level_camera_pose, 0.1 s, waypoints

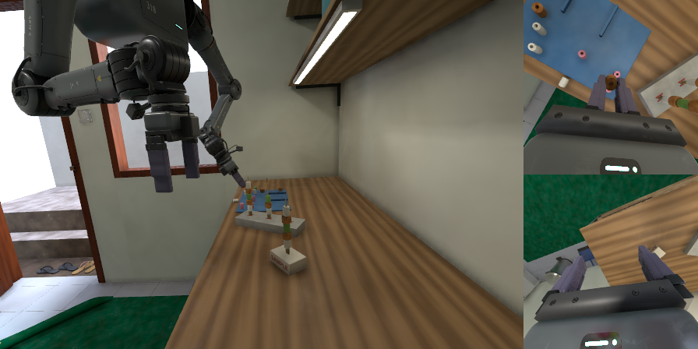R -164 97 447, 0 100 0, 20 0 98, 94. L -106 267 1057, 49 86 13, 32 -3 -95, 21. Base. Camera 394, -1 21 98, 100 6 0
R459524362500600500520500598094 L473567514549586513532497405021 B500500500

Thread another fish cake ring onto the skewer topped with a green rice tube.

L485549506544588517540498408020 B499500500
